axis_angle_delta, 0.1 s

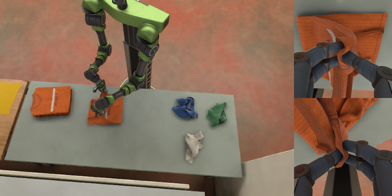R 373 -34 1006, 0 0 -100, 3 -100 0, 0, tips 0 -5 141, 12 7 144, -12 7 144. L 546 65 1007, 0 0 -100, 46 -89 0, 0, tips 0 6 142, 12 -9 145, -12 -8 145. Base. Camera 824 682 2599, -35 -21 -91, -55 84 2

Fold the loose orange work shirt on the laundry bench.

right position: 0.0 0.0 0.1; thumb: 0.0 1.6 -0.9; index: 0.0 -1.4 -0.6; middle: 0.0 -1.3 -0.6
left position: 0.0 0.0 0.1; thumb: 0.0 -1.7 -0.9; index: 0.0 1.6 -0.7; middle: 0.0 1.5 -0.8
base: 0.0 0.0 0.0
